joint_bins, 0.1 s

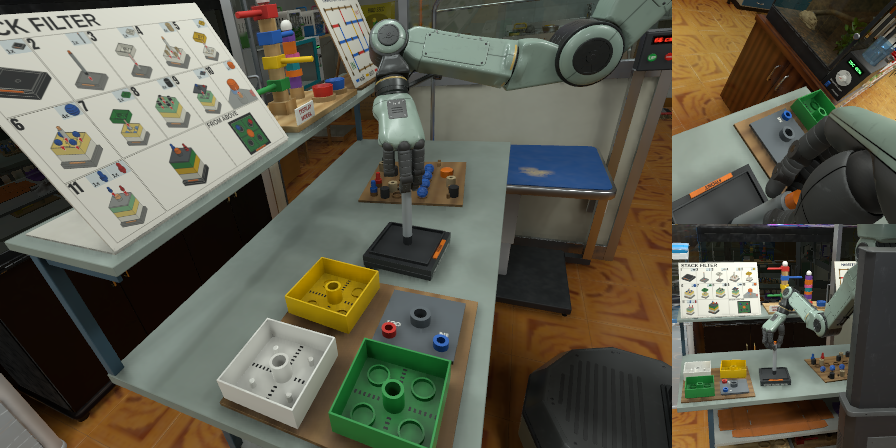R joints -20 34 70 33 -107 -91, 576 283 183, 5 -7 -100, -50 86 -9, 12, tips 20 39 148, 31 68 150, 8 74 149, -13 49 77. Torso joints 835. Base. Camera 316 914 494, 50 -70 -50, -85 -52 -12

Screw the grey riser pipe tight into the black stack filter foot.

129 123 137 128 133 144 0 128 129 127 128 127 127 128 127 128 128 128 127 128 128 128 128
